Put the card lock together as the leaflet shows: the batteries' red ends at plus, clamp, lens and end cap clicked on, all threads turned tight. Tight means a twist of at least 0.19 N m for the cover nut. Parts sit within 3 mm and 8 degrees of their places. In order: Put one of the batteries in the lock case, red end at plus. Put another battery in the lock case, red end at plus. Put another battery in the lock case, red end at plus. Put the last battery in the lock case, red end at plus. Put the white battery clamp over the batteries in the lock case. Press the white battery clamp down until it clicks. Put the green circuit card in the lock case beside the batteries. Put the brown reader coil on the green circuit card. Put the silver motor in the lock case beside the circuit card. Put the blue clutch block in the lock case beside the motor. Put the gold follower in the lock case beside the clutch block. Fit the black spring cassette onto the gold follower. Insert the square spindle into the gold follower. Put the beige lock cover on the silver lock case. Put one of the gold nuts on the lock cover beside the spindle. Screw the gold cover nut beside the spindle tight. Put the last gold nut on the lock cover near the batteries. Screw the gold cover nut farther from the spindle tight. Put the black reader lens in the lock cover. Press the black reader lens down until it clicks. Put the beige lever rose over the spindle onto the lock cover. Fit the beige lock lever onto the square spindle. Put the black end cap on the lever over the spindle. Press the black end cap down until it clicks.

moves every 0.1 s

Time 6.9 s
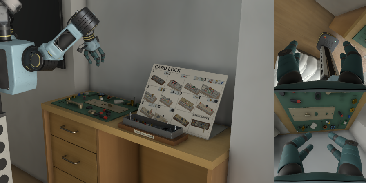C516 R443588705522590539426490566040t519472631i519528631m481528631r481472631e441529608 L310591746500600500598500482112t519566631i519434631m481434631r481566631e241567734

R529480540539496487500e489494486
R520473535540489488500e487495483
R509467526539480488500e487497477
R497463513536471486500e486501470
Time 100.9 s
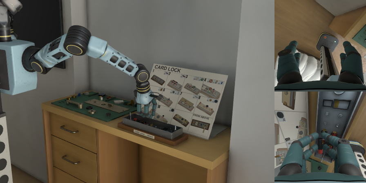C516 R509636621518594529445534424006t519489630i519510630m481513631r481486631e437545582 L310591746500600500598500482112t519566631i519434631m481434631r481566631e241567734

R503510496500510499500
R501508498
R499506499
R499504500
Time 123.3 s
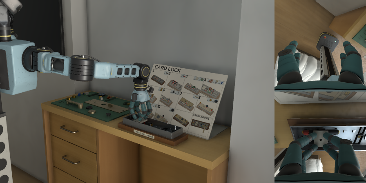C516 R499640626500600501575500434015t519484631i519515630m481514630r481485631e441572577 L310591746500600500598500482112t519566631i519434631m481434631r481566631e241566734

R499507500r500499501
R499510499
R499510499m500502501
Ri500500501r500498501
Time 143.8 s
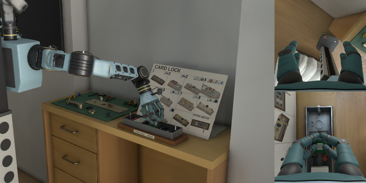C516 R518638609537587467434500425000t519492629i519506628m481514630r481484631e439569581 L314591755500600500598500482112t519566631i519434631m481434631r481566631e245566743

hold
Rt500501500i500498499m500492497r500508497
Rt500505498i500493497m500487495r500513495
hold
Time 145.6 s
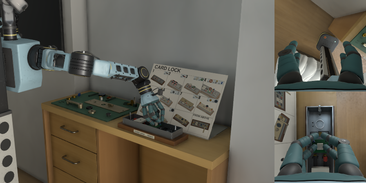C516 R518638609536588469434500425003t519490629i519508629m481514631r481484631e440569581 L314591755500600500598500482112t519566631i519434631m481434631r481566631e245566743

hold
R499503500t500503499
Rt500499500i500501500m500492497r500508497
R499502500t500496502i500505502m500497499r500503499
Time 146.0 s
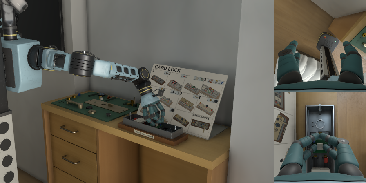C516 R519639609536588469434501425000t519491628i519506627m481514631r481484630e440569581 L314591755500600500598500482112t519566631i519434631m481434631r481566631e245566743

R499501500
R498501500t500501500i500500501m500492497r500508497
Rt500505498i500494497m500487495r500512495
R498500499t500505498i500493497
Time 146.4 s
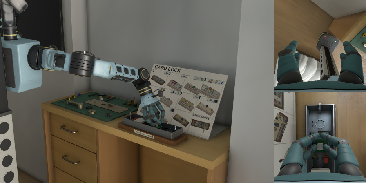C516 R518640609536588469434501425000t519492629i519506628m481514631r481485630e440569581 L314591755500600500598500482112t519566631i519434631m481434631r481566631e245566743

Rr500512496
R499500498t500499500i500501500m500492497r500508497
R500500499t500496501i500505502m500497499r500503499
hold
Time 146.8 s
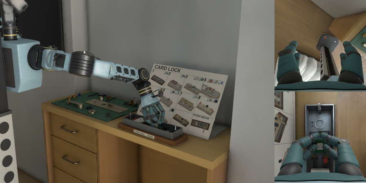C516 R518640608536588469434501425002t519490629i519508628m481514631r481484630e440569581 L314591755500600500598500482112t519566631i519434631m481434631r481566631e245566743

Rt500500501i500499500m500492497r500508497
R500500501t500504499i500494498m500487495r500512496
Ri500493497
R499501500m500488495r500512496
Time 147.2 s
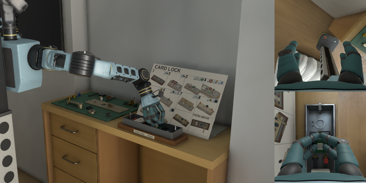C516 R519640609536588469434501425000t519492629i519505628m481514630r481485630e440569582 L314591755500600500598500482112t519566631i519434631m481434631r481566631e245566743

Rt500502499
R498501499t500497501i500505502m500497499r500503499
hold
Rt500497501i500505502
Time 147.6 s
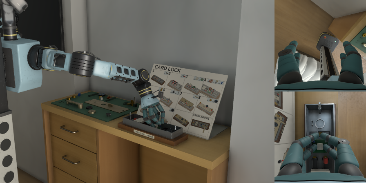C516 R518641608536588469434501425003t519490630i519508629m481515631r481484631e440569581 L314591755500600500598500482112t519566631i519434631m481434631r481566631e245566743

Rt500501499i500499499m500491497r500508497
Rt500505498i500493497m500487495r500513495
Rt500506497i500490496m500485494r500515494
R500500500t500509496i500486493m500479490r500522491
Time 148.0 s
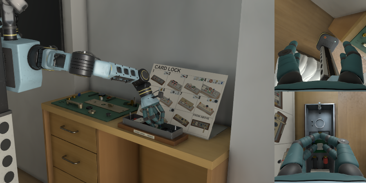C516 R518641608536588469434501425000t519492628i519505627m481514631r481485630e440569581 L314591755500600500598500482112t519566631i519434631m481434631r481566631e245566743

Rr500521491
Rt500502499i500495497m500486493r500515494
Rt500492502i500509502m500498499r500502499
Rt500485503i500518504m500507501r500494501
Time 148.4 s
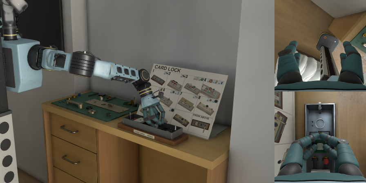C516 R519641608536588469434501425002t519489629i519507628m481515631r481484630e440569582 L314591755500600500598500482112t519566631i519434631m481434631r481566631e245566743

Rt500486503m500508501r500492501
Rm500509501r500492501
Rm500505500r500492501
Rm500502500
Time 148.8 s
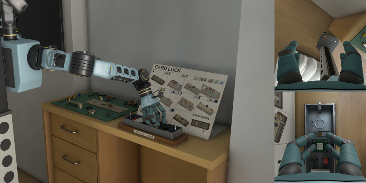C516 R519641608536588469434501425028t519478631i519522631m481522631r481479631e440569582 L314591755500600500598500482112t519566631i519434631m481434631r481566631e245566743

R499500500r500493501
R498497501
R496492502
R493484505r500500501
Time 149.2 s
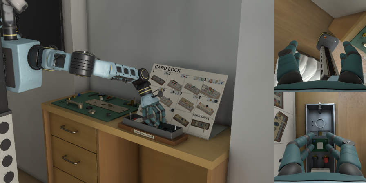C516 R518640609536588469434501424028t519478631i519522631m481523631r481474632e440569581 L314591755500600500598500482112t519566631i519434631m481434631r481566631e245566743

R490478507r500503500
R491481506
R494488504r500503499
R497494501
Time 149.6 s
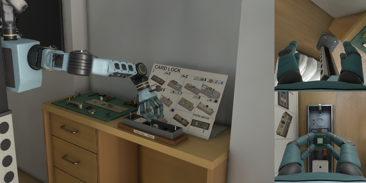C516 R516634611537588469434501424029t519478631i519522631m481523631r481477631e439568580 L314591755500600500598500482112t519566631i519434631m481434631r481566631e245566743

hold
hold
hold
R493493513500499500500t500495500i500506500m500505500r500495500
R487488528
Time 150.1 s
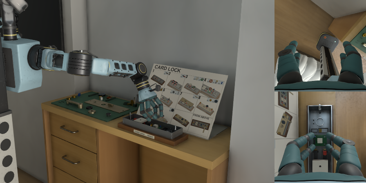C516 R515634612536588469434501424030t519477631i519523631m481523631r481477631e438568580 L314591755500600500598500482112t519566631i519434631m481434631r481566631e245566743

R478485548499498499500i500505500
R471487563499498499500e518508515
R467490572
R465492576500498500500
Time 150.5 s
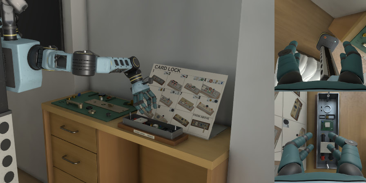C516 R507630630538587470436501423039t519473631i519528631m481527631r481473631e443569584 L314591755500600500598500482112t519566631i519434631m481434631r481566631e245566743

R465494577500497500500
R464495578500497500500
R464497578499497500500
R464498578
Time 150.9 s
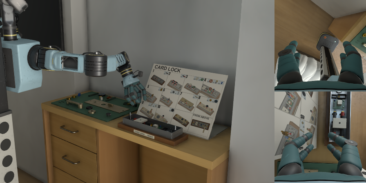C516 R496628655539587470438501421039t519473631i519528631m481527631r481473631e454573598 L314591755500600500598500482112t519566631i519434631m481434631r481566631e245566743

R464499577499498500500
R464500577500497500500
R464501577
R464501577500497499500e511509576
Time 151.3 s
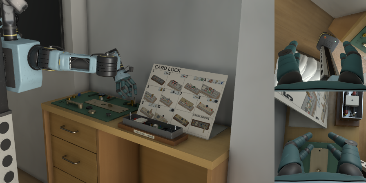C516 R484628680540587470441500420039t519473631i519528631m481527631r481473631e462578620 L314591755500600500598500482112t519566631i519434631m481434631r481566631e245566743

R464502577500497499500e504503580
R464503577500497499500e497491581
R464504577500497500500e490480581
R465504576501497499500e482479580
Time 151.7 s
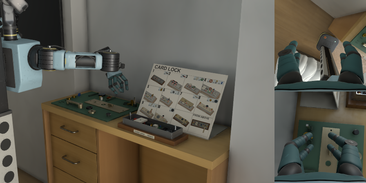C516 R473629706541586470443499418039t519473631i519528631m481527631r481473631e462577647 L314591755500600500598500482112t519566631i519434631m481434631r481566631e245566743

R466506576501497499500e473486578
R466508574501497499500
R469511567
R474513556
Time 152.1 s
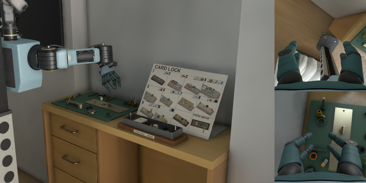C516 R462632730543585471445499417039t519473631i519528631m481527631r481473631e452574672 L314591755500600500598500482112t519566631i519434631m481434631r481566631e245566743

R482514538501498500500
R489513523
R496511510
R500509503
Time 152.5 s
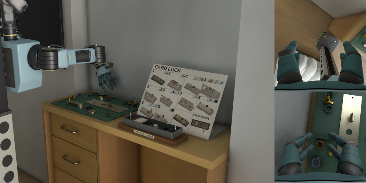C516 R456636741543585471446499416039t519473631i519528631m481527631r481473631e444576682 L314591755500600500598500482112t519566631i519434631m481434631r481566631e245566743

R501506500
hold
hold
hold
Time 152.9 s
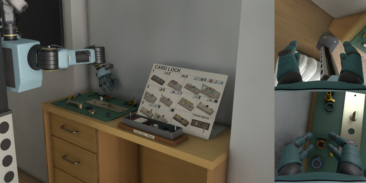C516 R457637741543586472446499416039t519473631i519528631m481527631r481473631e444577682 L314591755500600500598500482112t519566631i519434631m481434631r481566631e245566743

R500500498
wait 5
R501500498
hold
hold
hold
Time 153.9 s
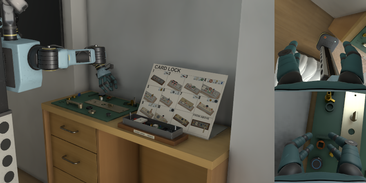C516 R457638741543586472446499416039t519473631i519528631m481527631r481473631e444577682 L314591755500600500598500482112t519566631i519434631m481434631r481566631e245566743

R501508498501499500500
R501516497501498499500
R502521497501497499500
R501521497500497500500
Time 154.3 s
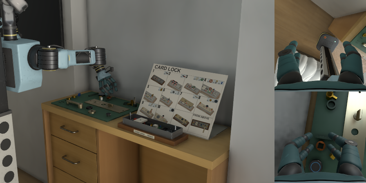C516 R457643741544586473448500414039t519473631i519528631m481527631r481473631e444579681 L314591755500600500598500482112t519566631i519434631m481434631r481566631e245567743

R501517498
R500513499
R500509499
hold
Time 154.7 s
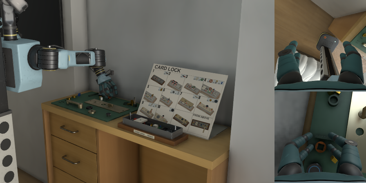C516 R457647741544586474449500414039t519473631i519528631m481527631r481473631e444581681 L314591755500600500598500482112t519566631i519434631m481434631r481566631e245566743

R500502498
hold
Rt500505500i500495500m500495500r500505500
Rm500495500r500505500
Rt500505500i500495500m500495500
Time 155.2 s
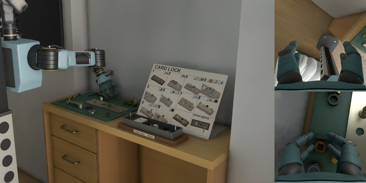C516 R457647741544586474449500414032t519477631i519524631m481526631r481476631e444581681 L314591755500600500598500482112t519566631i519434631m481434631r481566631e245566743

R501501499t500504500i500495500m500494500r500505500
Rt500502500i500498500m500497500r500502500
Rt500502499i500497499m500495499r500503499
Rt500502499r500503499
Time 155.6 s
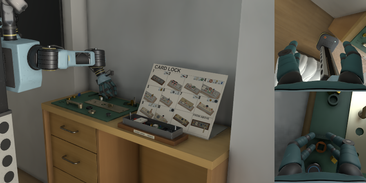C516 R457647741544586474449500414025t519480631i519521631m481526632r481479631e443581681 L314591755500600500598500482112t519566631i519434631m481434631r481566631e245566743

Rm500494499
R501501499501500499500t500501500i500499500
Rr500502500
hold
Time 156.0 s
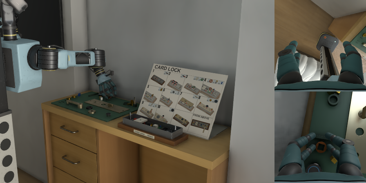C516 R457647740545586474449500414023t519481630i519520630m481526631r481479631e444581681 L314591755500600500598500482112t519566631i519434631m481434631r481566631e245566743

hold
R501498500
R501496500
R501492499m500495499
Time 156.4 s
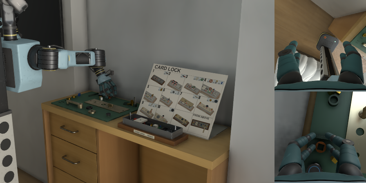C516 R457647741545586474449500414023t519481631i519519630m481524631r481478631e444581681 L314591755500600500598500482112t519566631i519434631m481434631r481566631e245566743

R500488498
R500485498t500499501i500501501m500496500r500502500
R500484498m500495500
R500487499m500494499
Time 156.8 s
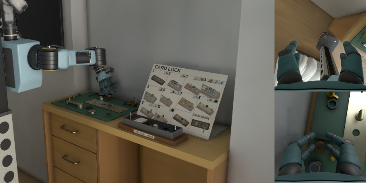C516 R457642741545586474449501414024t519480631i519520631m481523632r481477632e445579681 L314591755500600500598500482112t519566631i519434631m481434631r481566631e245567743

R500491499m500494499r500504499
R500495499m500494499
Rm500494499r500505499
hold
Rm500493498r500506499
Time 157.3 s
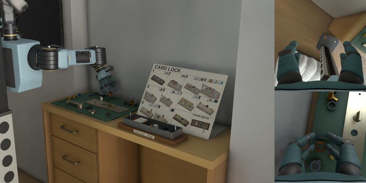C516 R457641741545586474449501414025t519480631i519521631m481522632r481477632e445578681 L314591755500600500598500482112t519566631i519434631m481434631r481566631e245566743

hold
Rm500493498r500507498
R502496492500502500500m500493498r500508498
R505489481500505500500m500497499r500504499
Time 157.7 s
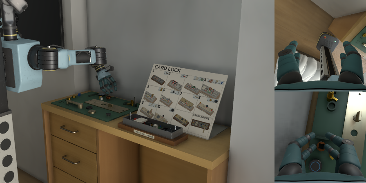C516 R457640740545586474449501414025t519480631i519521631m481517630r481482631e445578680 L314591755500600500598500482112t519566631i519434631m481434631r481566631e245566743

R510484464500511500500m500502500r500499500
R514482446500516500500m500504501r500497501e529484463
R519485433500520500500e531477454 Le501500501
R521488426499522500500e529476448
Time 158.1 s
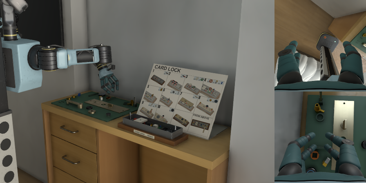C516 R461635726541586469437502422025t519480631i519520631m481519631r481481631e454574669 L314591755500600500598500482112t519566631i519434631m481434631r481566631e245567743

R522491424499524501500
R523492424499524501500r500499500
R525494424499524501500
R526495424498524500500
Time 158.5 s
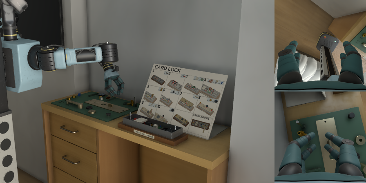C516 R469633702532586460420502441025t519480631i519520631m481520631r481480631e462570650 L314591755500600500598500482112t519566631i519434631m481434631r481566631e245567743

R527496424498524500500
R528497425498524500500
R530497425499524500500
R531498426499524500500
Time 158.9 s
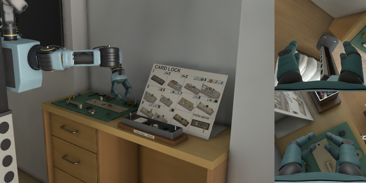C516 R478632678520586452407501464025t519480631i519520631m481520631r481480631e464571629 L314591755500600500598500482112t519566631i519434631m481434631r481566631e245567743

R532498426499524500500
R533499427498524500500
R534499427498523500500
R535500428498523500500
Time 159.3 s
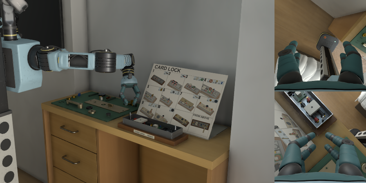C516 R489631654506585448401500490025t519480631i519520631m481520631r481480631e460573612 L314591755500600500598500482112t519566631i519434631m481434631r481566631e245567743

R536500428499523499500
R537501428499523499500
R538502428499523499500
R539503429499523500500
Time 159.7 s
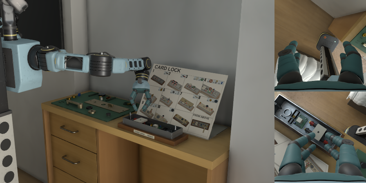C516 R501632632492585448401500516025t519480631i519520631m481520631r481480631e456574602 L314591755500600500598500482112t519566631i519434631m481434631r481566631e245566743

R537503434499521499500
R533504442499518499500
R526504454499514499500
R518505468499510499500
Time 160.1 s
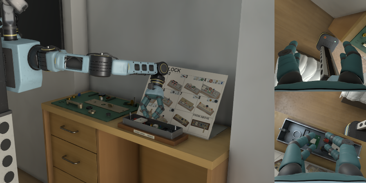C516 R512633612480585451407500537025t519480631i519520631m481520631r481480631e457574603 L314591755500600500598500482112t519566631i519434631m481434631r481566631e245566743

R511505481
R505505491
R501505496
R500504499
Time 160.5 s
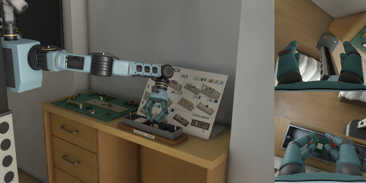C516 R515635608478584451409500542025t519480631i519520631m481520631r481480631e458575605 L314591755500600500598500482112t519566631i519434631m481434631r481566631e245566743

R499503500
hold
R499501500
R499500499
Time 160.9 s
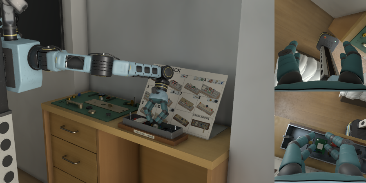C516 R515636608478584451409501541025t519480631i519520631m481520631r481480631e458575605 L314591755500600500598500482112t519566631i519434631m481434631r481566631e245566743

hold
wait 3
R498499501
hold
hold
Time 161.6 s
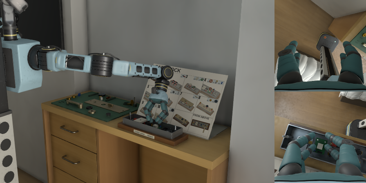C516 R515636608479584451409501541025t519480631i519520631m481520631r481480631e458575605 L314591755500600500598500482112t519566631i519434631m481434631r481566631e245566743

hold
hold
R493493512501498499500t500499500m500501500
R486487526503494499500
R477484545505489498500
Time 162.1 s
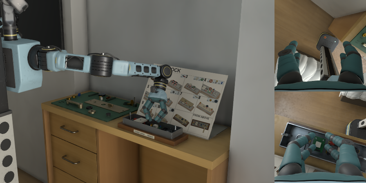C516 R513635611480585451408501539025t519479632i519520631m481520631r481480631e457574603 L315591755500600500598500482112t519566631i519434631m481434631r481566631e245566743

R471486558507485498500
R467489567508483498500
R466491571509482498500
R465493573509482499500
